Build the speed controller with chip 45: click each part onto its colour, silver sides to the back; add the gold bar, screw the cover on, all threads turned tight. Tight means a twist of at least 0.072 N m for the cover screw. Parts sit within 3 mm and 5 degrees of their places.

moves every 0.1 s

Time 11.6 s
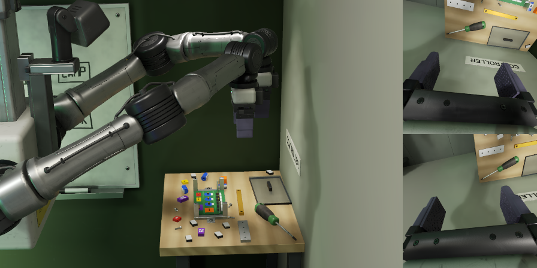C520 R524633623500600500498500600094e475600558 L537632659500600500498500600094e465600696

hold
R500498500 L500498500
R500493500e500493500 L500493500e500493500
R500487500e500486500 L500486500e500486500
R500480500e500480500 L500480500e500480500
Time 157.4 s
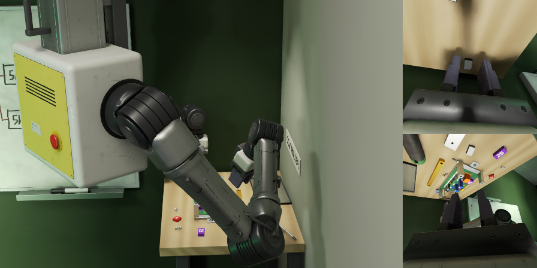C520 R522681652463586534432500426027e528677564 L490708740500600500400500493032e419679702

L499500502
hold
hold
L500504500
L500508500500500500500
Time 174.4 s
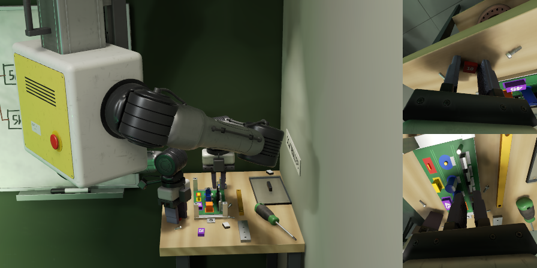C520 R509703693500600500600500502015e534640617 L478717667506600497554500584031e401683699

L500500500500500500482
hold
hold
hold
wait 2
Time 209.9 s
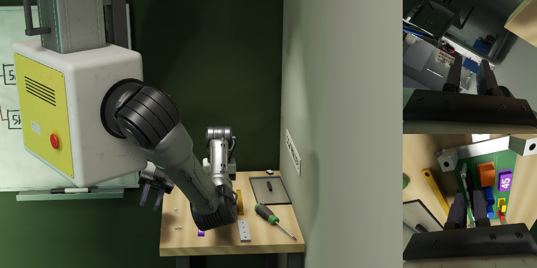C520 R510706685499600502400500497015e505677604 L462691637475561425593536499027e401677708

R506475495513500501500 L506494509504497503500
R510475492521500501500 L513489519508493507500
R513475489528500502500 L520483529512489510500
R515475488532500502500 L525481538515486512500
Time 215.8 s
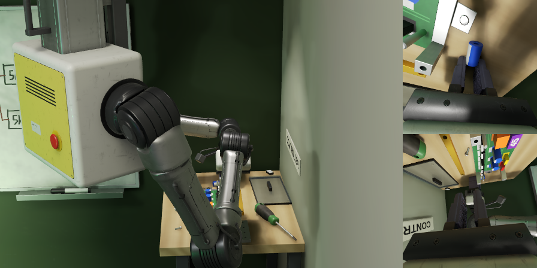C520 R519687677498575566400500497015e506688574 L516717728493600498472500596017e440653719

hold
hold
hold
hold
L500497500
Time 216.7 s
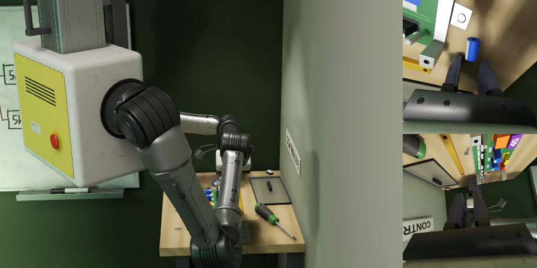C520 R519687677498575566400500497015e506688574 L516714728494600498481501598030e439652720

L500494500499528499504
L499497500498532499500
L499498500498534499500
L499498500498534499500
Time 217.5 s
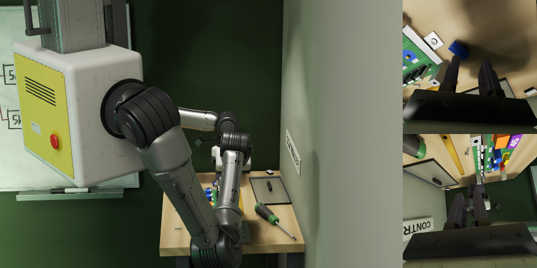C520 R519687677498575566400500497015e506688574 L516711727496600498568504574034e438648724

L499498500499534499500
L499498499499535499500
L500498499499535499500e499492505
L500498500499535498500
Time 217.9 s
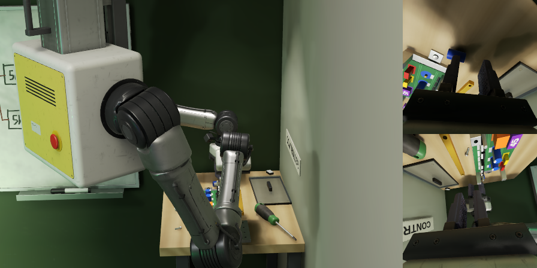C520 R519687677498575566400500497015e506688574 L515711727496600499595504532034e437646725

L499497501499534498500
L499498500499534499500
L499498500499535499500
L500498499499535499500
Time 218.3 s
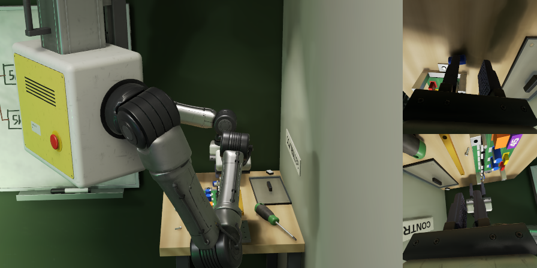C520 R519687677498575566400500497015e506688574 L515710727498600499599502483034e437644727

L499498500500534499500
L499498500500534499500
L499498500500535499500
L500498500500535499500
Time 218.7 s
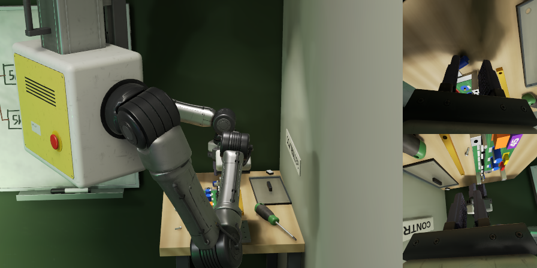C520 R519687677498575566400500497015e506688574 L515709727499600500579501438034e436642728

L499498500500534499500e500492504
L499498500500533499500
L499498500500531499500
L500499500500524500500
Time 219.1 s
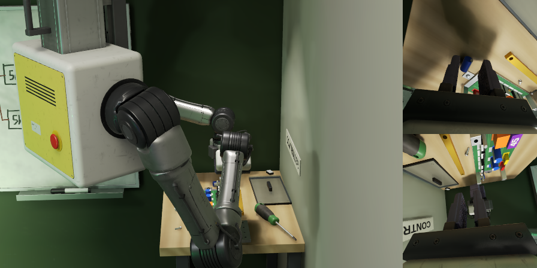C520 R519687677498575566400500497015e506688574 L514708727500600500542500409034e436639730

L500499499500516500500
L500500499500508500500
hold
L500500500
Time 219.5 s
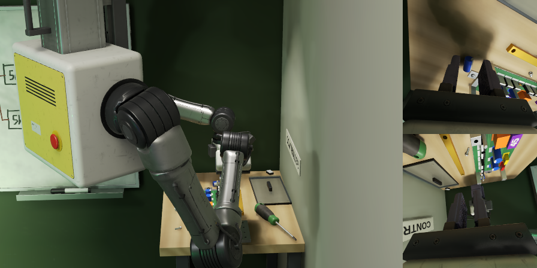C520 R519687677498575566400500497015e506688574 L514708727500600500527500404034e436639730

hold
hold
Le497508497
Le495517494
Le495522491
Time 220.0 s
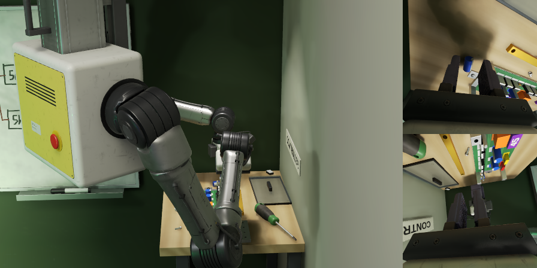C520 R519687677498575566400500497015e506688574 L514708727500600500528500404034e435642729

Le495522490
Le496522488
Le497522487
Le498521486
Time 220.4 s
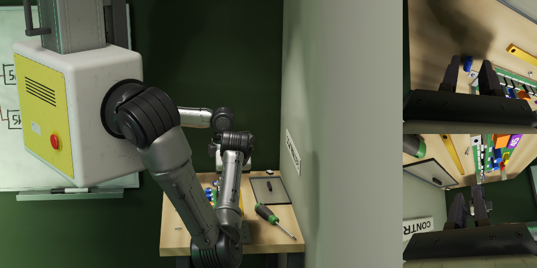C520 R519687677498575566400500497015e506688574 L514708727500600500528500404034e433651724

Le499519487
hold
hold
hold
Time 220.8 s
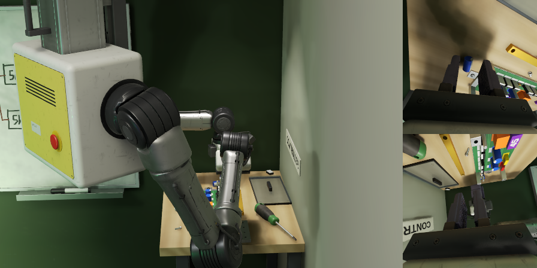C520 R519687677498575566400500497015e506688574 L514708727500600500528500404034e433656721

L495500499500500500495
L490501496
L487501495500499500500
L488501496
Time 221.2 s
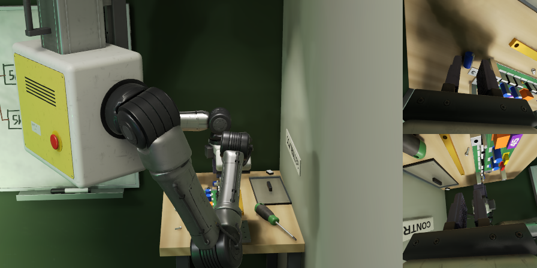C520 R519687677498575566400500497015e506688574 L511708726500600500528500404029e430657722

L492500498
hold
hold
L501500500
hold
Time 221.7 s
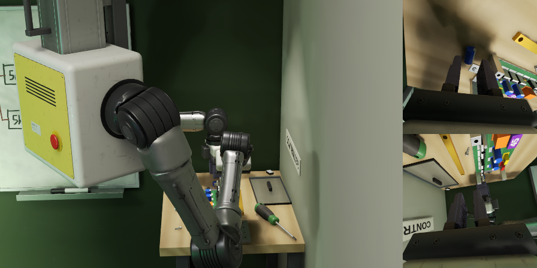C520 R519687677498575566400500497015e506688574 L509708725500600500529500404029e427657722

hold
L500504500
L500509500499500500500
L500514500
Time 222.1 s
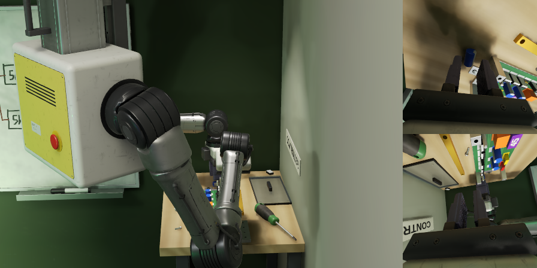C520 R519687677498575566400500497015e506688574 L509710726500600499529499404029e428658722

L500516500
L500516500
L500514500
L500510500
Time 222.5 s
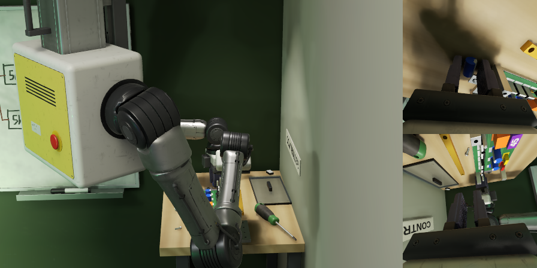C520 R519687677498575566400500497015e506688574 L509717725500600499529499404029e428659720

L500506500
L500503500
hold
hold
L500500500500501500483
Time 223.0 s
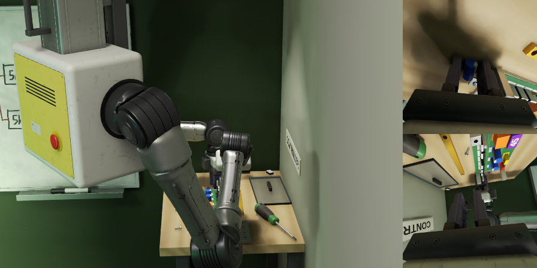C520 R519687677498575566400500497015e506688574 L509718726500600499529499404029e428660719

hold
L500500500500500500500
hold
hold
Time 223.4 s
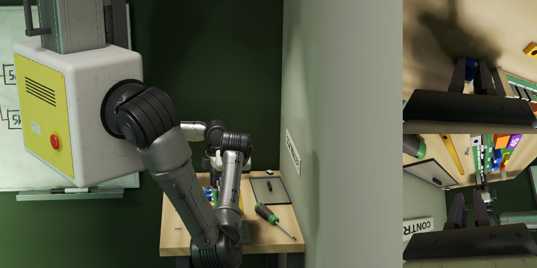C520 R519687677498575566400500497015e506688574 L509718726500600499528499404017e428660719

hold
hold
L500500500500500500494
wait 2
L500498500500499500500
L501496501500497500500
L502495504500490500500
L503495507500482500500
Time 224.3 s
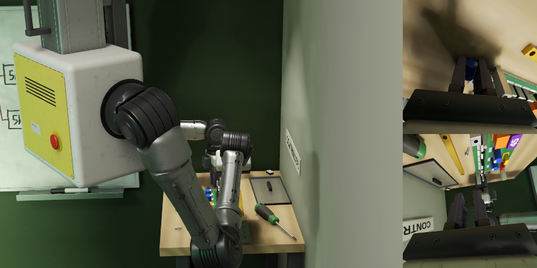C520 R519687677498575566400500497015e506688574 L510716726500600499534499406017e429660720

L504497509500474500500
L505500510500470500500e507505493
L504503509500474500500
L502504506500481501500
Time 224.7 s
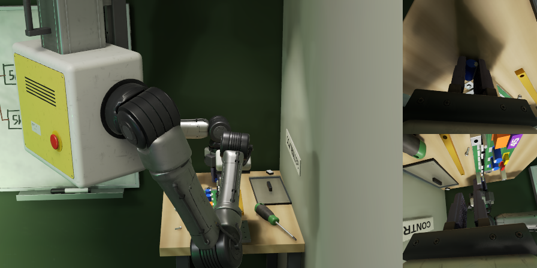C520 R519687677498575566400500497015e506688574 L511716730500600499567499425017e431661717

L501504503501490500500
L501504502
L500502501500500500500
hold
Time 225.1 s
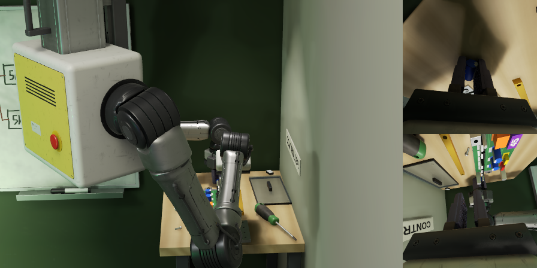C520 R519687677498575566400500497015e506688574 L512718731500600500573500432017e432662716

hold
L500500500500500500513
hold
hold
hold
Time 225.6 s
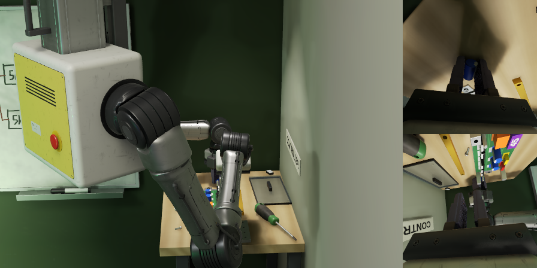C520 R519687677498575566400500497015e506688574 L512718731500600499573500432025e432662716

hold
hold
L500498500
L500495500
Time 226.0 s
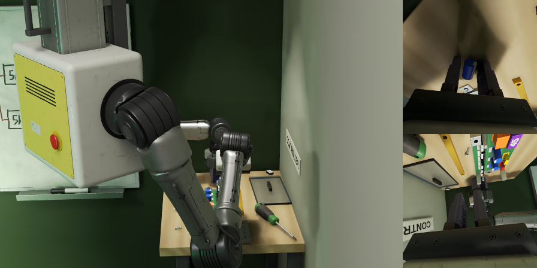C520 R519687677498575566400500497015e506688574 L512717731500600499573500432030e432662717

L498488498
L494481494
L492479492500500500504
L492482491
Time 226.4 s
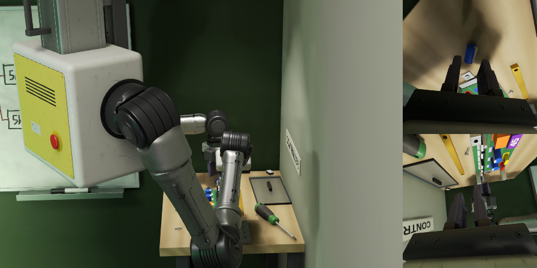C520 R519687677498575566400500497015e506688574 L509710729500600500573500432030e429661719

L494489493
L497495496
hold
hold
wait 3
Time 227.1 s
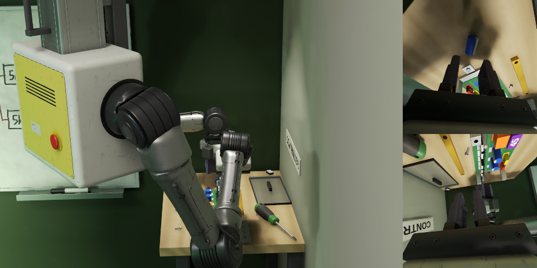C520 R519687677498575566400500497015e506688574 L508708727500600499573500432034e427661720

L500505500
L500509500501500500500
L500514500
L500517500
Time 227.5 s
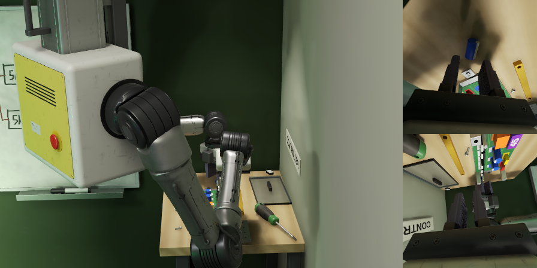C520 R519687677498575566400500497015e506688574 L508712727500600500573500432034e427661719

L500516500500499500500
L500513500
L500509500
L500506500
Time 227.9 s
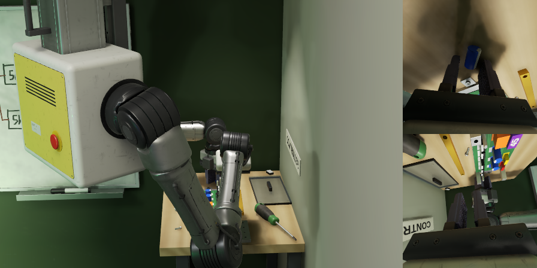C520 R519687677498575566400500497015e506688574 L508717727500600500573500432034e427663717

L500503500
hold
hold
L500500500500500500478
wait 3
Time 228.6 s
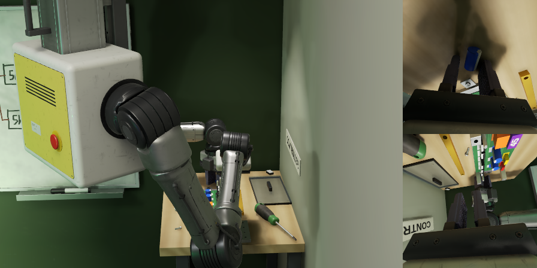C520 R519687677498575566400500497015e506688574 L508717727500600500573500432030e427663717

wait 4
L500500500500500500494
hold
hold
L500498500
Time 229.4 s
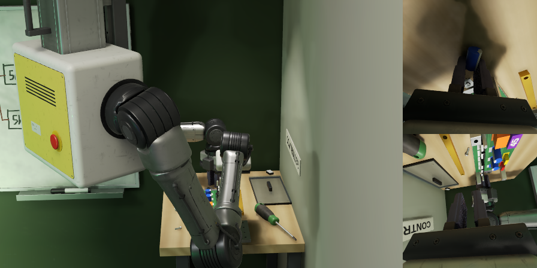C520 R519687677498575566400500497015e506688574 L508717727500600500573500432017e427663717

L500494500
L499488500
R500500500500499500515 L499481498501501499500
R498500502499495499500 L497473492505505495500
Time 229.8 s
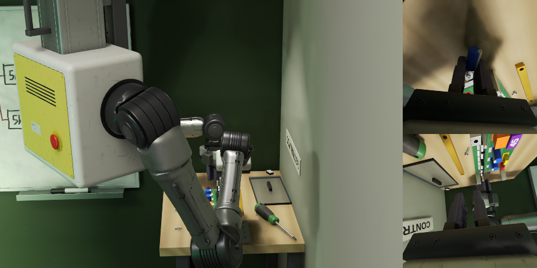C520 R519687677497575566400500496015e506688574 L508711726501600501573500431017e426662718

R495500504497490498500 L494467484510510491500
R491499506496481497500 L488466476515514487500
R487499508496473496500 L485467469518517484500
R486499508497467495500 L485473465521519483500e464503503
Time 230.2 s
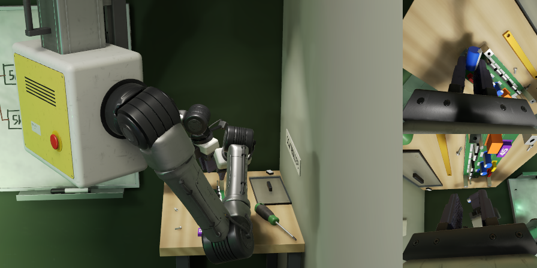C520 R514687680482579558406504466030e513684578 L503697716524595521557504418017e414661723

R485498509498465496500 L485480465523519484500
R485498509499465497500e517483522 L485489465525518485500
R485498510500465498500e512484523 L484495466526517486500
R485498510502465499500 L484503466527515487500
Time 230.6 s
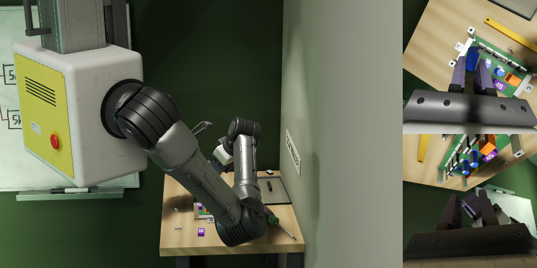C520 R508686684460581543435507425030e520677586 L496693702551575542538525411017e402663722

R486498509504465501500 L486508468526513489500
R486497509506465502500 L490509474520509492500
R486497509507466503500 L493506483514506495500
R486496509508467505500 L496503493507503497500
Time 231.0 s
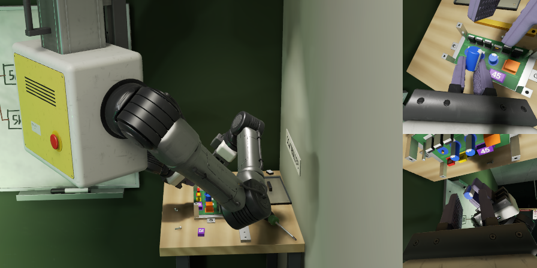C520 R503685688440577524478513403030e523670596 L491696693564556552531543415017e397668717

R487497508508470506500
R490498507507477505500
R494499504505485503500
R497499501503492502500
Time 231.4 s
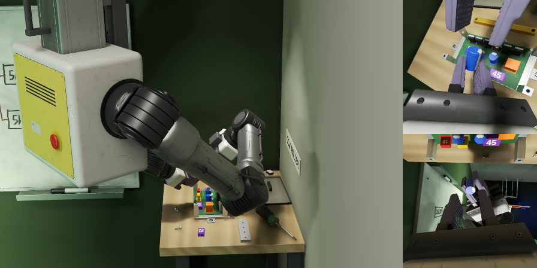C520 R499684690430571511506521403030e523666604 L491696693564556552531544416017e396668717

hold
hold
hold
R498503500501500499500
R495507500502498499500
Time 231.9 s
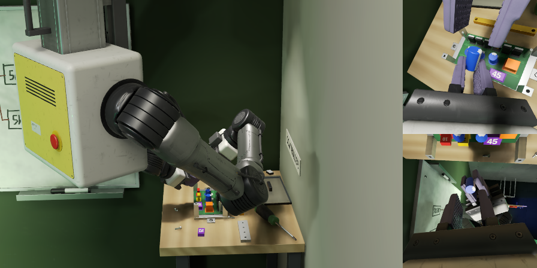C520 R499684690430571511507523403030e522666605 L491696693564556552531544416017e396668717

R492510500503497499500
R491510500503497499500
R491509500
R493508500501499500500
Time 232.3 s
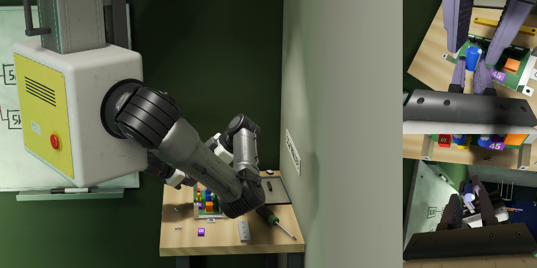C520 R495688690431571511511526404030e520668604 L491696693564556552531544416017e396668717

R495506501
R496504501
R498502500
R499501500
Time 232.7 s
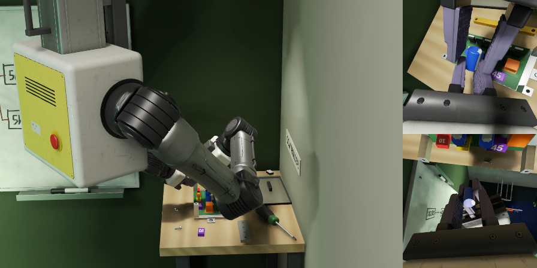C520 R493690690430571511511526404030e519668604 L491696693564556552531544416017e396668717

hold
R500500500500500500470
hold
hold
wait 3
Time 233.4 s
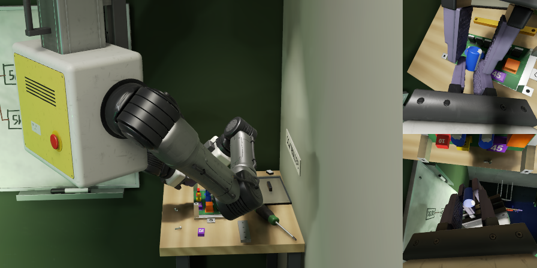C520 R493690690430571511511526404029e519668604 L491696693564556552531544416017e396668717

hold
hold
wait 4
L500500500500500500512
hold
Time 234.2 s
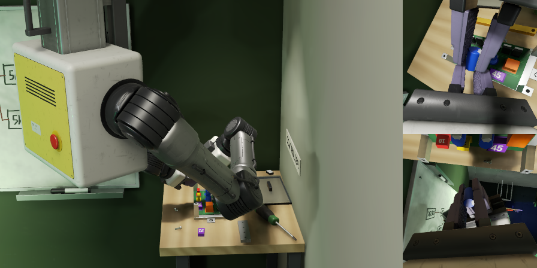C520 R493690690430571511511526404017e519668604 L491696693564556552531544416017e396668717

hold
hold
hold
hold
R501499500 L499499499
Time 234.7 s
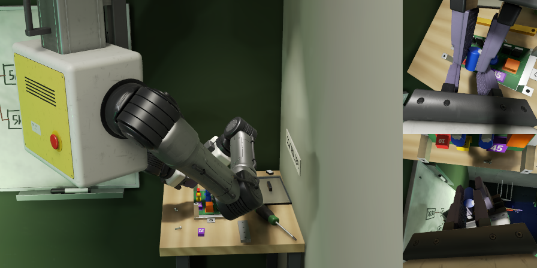C520 R493690690430571511511526404017e519668604 L491696693564556552531544416029e396668717

R503497500 L496497497
R506495500501499499500 L492494491
R509494501503496496500 L487491484
R509497503507491492500 L485490474
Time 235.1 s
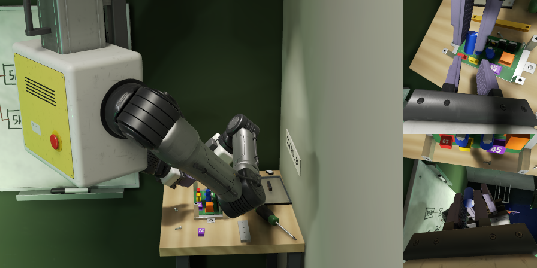C520 R496688691433573511516529406017e521667605 L487693688564556552531544416029e395669716

R507503506511485487500 L484493464
R504509509514479483500 L485497456
R503512510515476481500 L486499452
R503513511514474481500 L488500457
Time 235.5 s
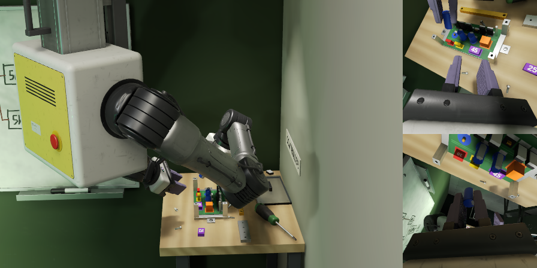C520 R498692694449586508551537422017e523662609 L480692670564556552531544415029e396677708

R504513511512473481500 L491500469
R503512512511472481500 L495500483
R503512512509472481500 L498500494
R503512511507471481500
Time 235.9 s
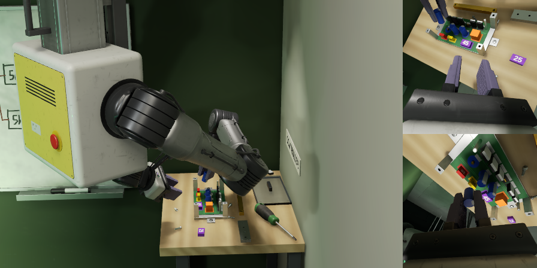C520 R499697699472596504585526455017e523656615 L478692664564556552531544416029e398681702

R504511511505470482500
R504511511503471483500
R503512510502473484500
R502514508501479487500
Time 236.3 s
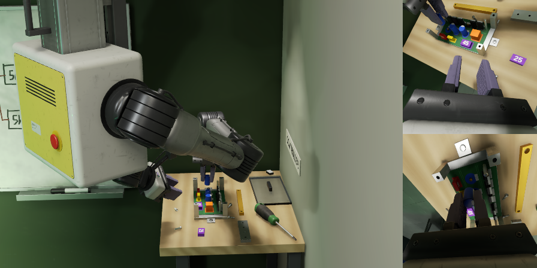C520 R501703703495600501600505494017e520651622 L478692664564556552531544416029e398681702

R502516504500487492500
R501514502500494497500
R500511501500498499500
R500506500
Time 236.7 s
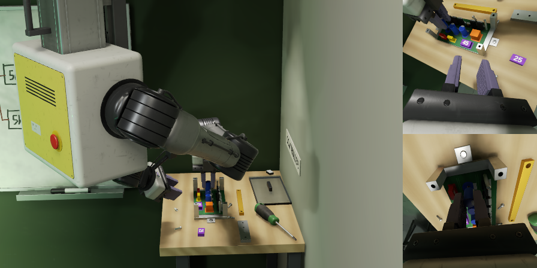C520 R501708704500600501600500502017e517650624 L478692664564556552531544416029e398681702

R500503500 L500500500
hold
hold
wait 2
R499501500
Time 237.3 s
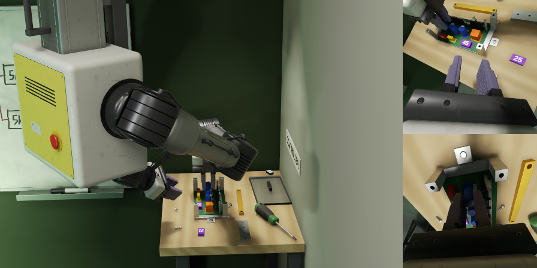C520 R502708704500600501600500502017e517651624 L478692664564556552531544416029e398681702

R499502500
R499504500
R499506500
R499508500
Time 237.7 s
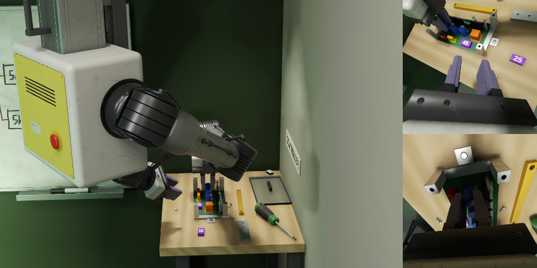C520 R501710704500600501600500502017e517651624 L479692664564556552531544416029e398681702

R499511500
R499514500
R499515500
R499514500500500501500 L499500500
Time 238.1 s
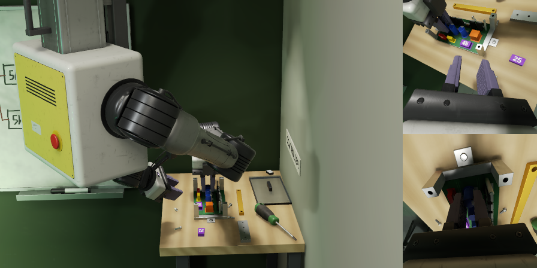C520 R501711704500600501600500502017e516651625 L479692663564556552531544415029e398681702

hold
R499511499
R499507499
R499503499
